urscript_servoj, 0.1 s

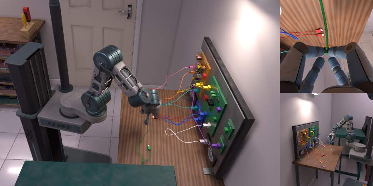R joints 19 1 8 129 -55 44 -114, 489 71 181, -1 63 -78, -67 57 47, 17, tips 0 -17 155, 17 0 156, 0 19 158, -20 0 157. Torso joints 581. Base. Camera 528 -918 1068, -9 78 -62, 98 18 9
servoj([0.3383, 0.0191, 0.1374, 2.2551, -0.9532, 0.7732, -1.9868])
rq_move(227)
set_thumb([0.000, -0.017, 0.155])
set_index([0.017, 0.000, 0.156])
set_middle([0.000, 0.019, 0.158])
set_ring([-0.020, 0.000, 0.157])
set_torso([0.581])
set_base([0.000, 0.000, 0.0000])

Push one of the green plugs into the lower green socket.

servoj([0.2947, 0.0358, -0.1607, 2.2603, -0.9564, 0.8776, -1.6621])
rq_move(252)
set_thumb([0.000, 0.000, 0.146])
set_index([-0.012, 0.000, 0.137])
set_middle([0.000, 0.020, 0.158])
set_ring([-0.020, 0.000, 0.158])
set_base([0.000, 0.000, 0.0004])
